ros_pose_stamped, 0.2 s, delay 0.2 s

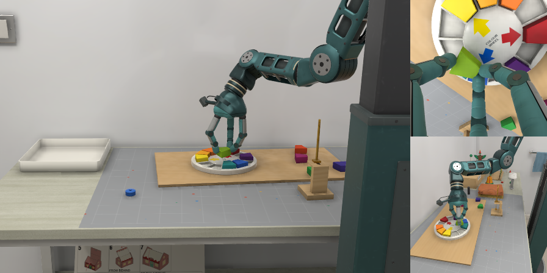R 361 310 76, 0 -1 -100, 40 -92 1, 24, tips 0 -42 153, 8 5 152, -8 5 153. Base. Camera -1004 432 497, 96 -4 -28, -3 -100 1
pose: {position: {x: 0.3610, y: 0.3103, z: 0.0759}, orientation: {x: 0.979, y: 0.202, z: 0.001, w: 0.005}}
gripper: {position: 0.0238}
thumb: {thumb_x: 0.0000, thumb_y: -0.0421, thumb_z: 0.1533}
index: {index_x: 0.0081, index_y: 0.0047, index_z: 0.1525}
middle: {middle_x: -0.0079, middle_y: 0.0046, middle_z: 0.1528}
base: {forward: 0.0000, left: 0.0000, turn_left: 0.000}

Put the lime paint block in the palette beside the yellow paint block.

pose: {position: {x: 0.3730, y: 0.3611, z: 0.0681}, orientation: {x: 0.952, y: 0.307, z: 0.001, w: -0.001}}
gripper: {position: 0.0090}
thumb: {thumb_x: 0.0000, thumb_y: -0.0286, thumb_z: 0.1504}
index: {index_x: 0.0037, index_y: 0.0023, index_z: 0.1500}
middle: {middle_x: -0.0023, middle_y: 0.0018, middle_z: 0.1500}
base: {forward: -0.0001, left: 0.0000, turn_left: 0.000}
